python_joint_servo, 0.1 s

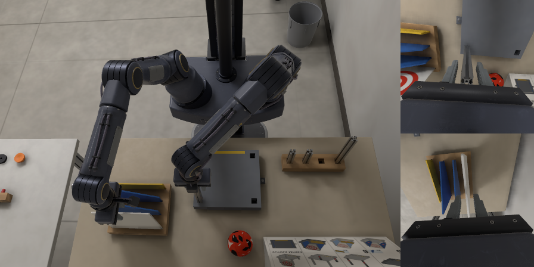R joints -5 42 -18 53 -8 83 82, 594 -317 1108, 0 0 -100, 100 0 0, 27. L joints -33 55 7 70 -23 70 49, 489 -96 1030, 0 0 -100, 0 100 0, 40. Torso joints 574. Base. Camera 821 32 2072, -45 -10 -89, -4 99 -9
right.servo_j([-0.080, 0.726, -0.315, 0.929, -0.143, 1.456, 1.430])
right.gripper.move(0.027)
left.servo_j([-0.582, 0.956, 0.123, 1.216, -0.404, 1.221, 0.852])
left.gripper.move(0.040)
torso.move(0.574)
base.move(0.000, 0.000, 0.000)

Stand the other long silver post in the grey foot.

right.servo_j([-0.081, 0.725, -0.315, 0.930, -0.144, 1.455, 1.430])
left.servo_j([-0.590, 0.939, 0.126, 1.190, -0.396, 1.264, 0.846])
